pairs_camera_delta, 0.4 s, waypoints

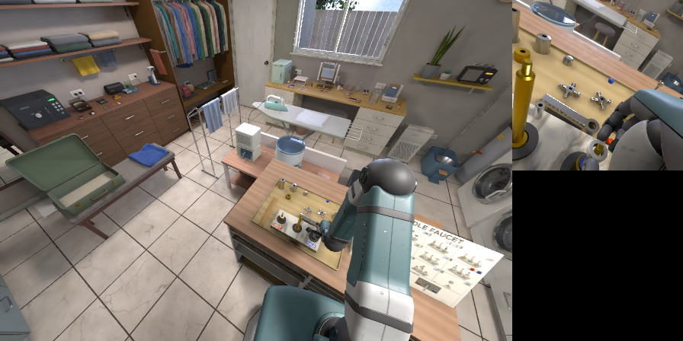R 305 315 874, -22 59 78, 60 -55 58, 14, tips 18 26 106, 17 67 108, 6 44 74. Base. Camera 941, 0 -70 -71

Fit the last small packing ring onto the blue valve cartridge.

position x=+0 y=+0 z=+0 rotation rx=+0.0 ry=-0.1 rz=+0.0 grip=-6 thumb thumb_x=+0 thumb_y=+4 thumb_z=+0 index index_x=+0 index_y=-5 index_z=+0 middle middle_x=+0 middle_y=+0 middle_z=+0 | base forward=+0 left=+0 turn_left=+0.0
